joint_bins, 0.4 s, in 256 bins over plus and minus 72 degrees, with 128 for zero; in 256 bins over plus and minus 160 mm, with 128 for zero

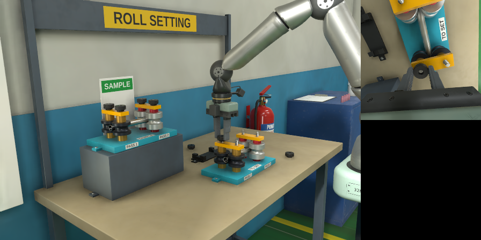R joints 56 22 -12 107 5 51 119, 237 -439 987, -1 0 -100, 17 99 0, 33. Torso joints 519. Base. Camera 1135 193 1272, -72 -66 -20, -67 74 -3

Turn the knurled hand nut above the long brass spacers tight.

124 128 123 128 131 128 149 111 128 128 128 128
